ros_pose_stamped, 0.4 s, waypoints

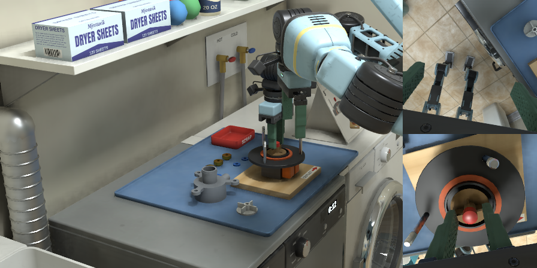R 397 -380 122, 1 0 -100, -63 -77 0, 32. L 432 -20 306, 0 0 -100, 0 -100 0, 110. Base. Camera 735 1301 794, -8 -93 -35, -99 10 -5
right_pose: {position: {x: 0.3969, y: -0.3803, z: 0.1219}, orientation: {x: 0.941, y: -0.337, z: 0.003, w: 0.000}}
right_gripper: {position: 0.0318}
left_pose: {position: {x: 0.4316, y: -0.0205, z: 0.3058}, orientation: {x: -1.000, y: 0.000, z: 0.000, w: 0.000}}
left_gripper: {position: 0.1100}
base: {forward: 0.0000, left: 0.0000, turn_left: 0.000}

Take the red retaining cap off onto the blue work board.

right_pose: {position: {x: 0.3968, y: -0.3804, z: 0.1238}, orientation: {x: 0.941, y: -0.337, z: 0.003, w: 0.000}}
right_gripper: {position: 0.0000}
left_pose: {position: {x: 0.4316, y: -0.0204, z: 0.3059}, orientation: {x: -1.000, y: 0.000, z: 0.000, w: 0.000}}
base: {forward: 0.0000, left: 0.0001, turn_left: 0.000}
